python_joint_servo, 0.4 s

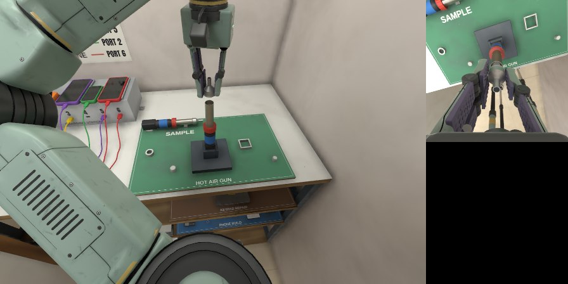R joints -53 117 55 102 54 114 132, 597 -46 1086, 0 0 -100, -30 -95 0, 23. Torso joints 571. Camera 235 -10 1299, 67 -8 -74, -12 -99 0
arm.servo_j([-0.930, 2.033, 0.966, 1.787, 0.939, 1.984, 2.307])
arm.gripper.move(0.023)
torso.move(0.571)

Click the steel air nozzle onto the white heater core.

arm.servo_j([-0.931, 2.028, 0.969, 1.793, 0.939, 1.983, 2.304])
arm.gripper.move(0.000)
